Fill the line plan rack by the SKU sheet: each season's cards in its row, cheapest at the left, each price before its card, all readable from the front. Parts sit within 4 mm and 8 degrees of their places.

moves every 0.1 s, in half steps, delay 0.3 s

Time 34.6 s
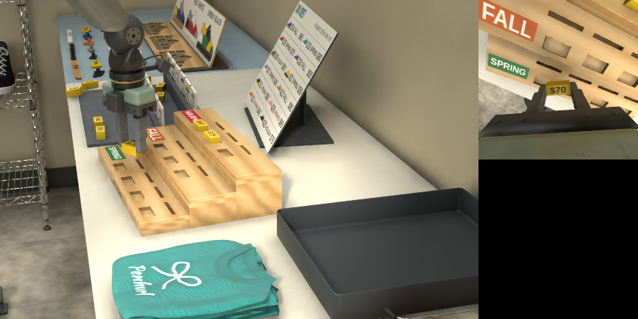C522 R447647619500600500572500431043e392527581

R512512432499534501500
R508508450500528500500
R506506464499522499500
R502502483499512499500
R500500497500504500500
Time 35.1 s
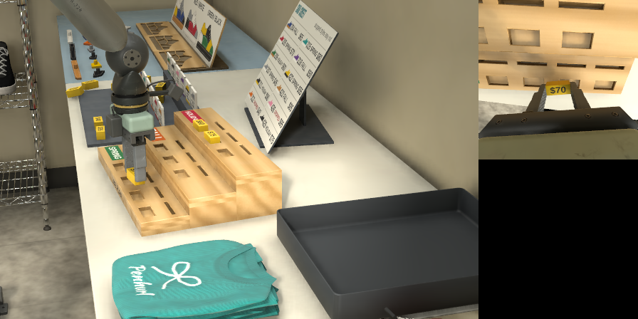C522 R451651596500600500548500412043e393527573

hold
hold
R501512501
R501522501
R501522501
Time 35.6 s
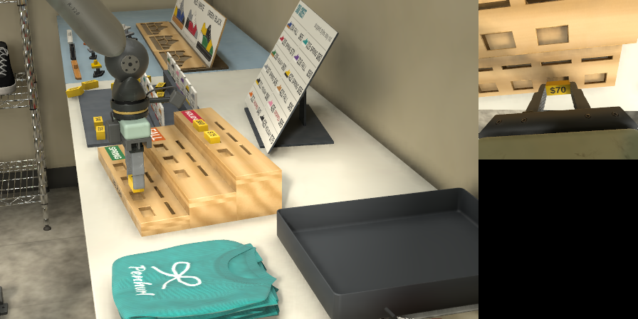C522 R452652589500600500535500406043e393527572

R499518501
R499514501
R500510500
hold
hold
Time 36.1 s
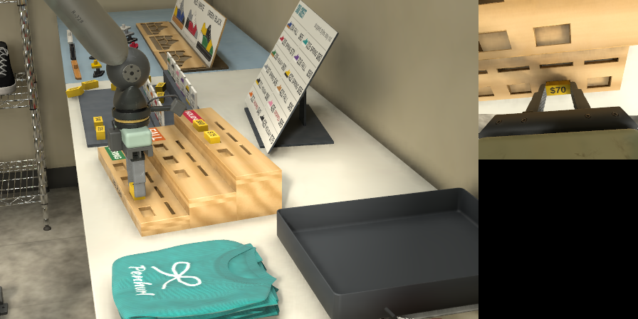C522 R452656590500600500535500406043e396529573

R500500500
hold
hold
hold
R500500500500500500523
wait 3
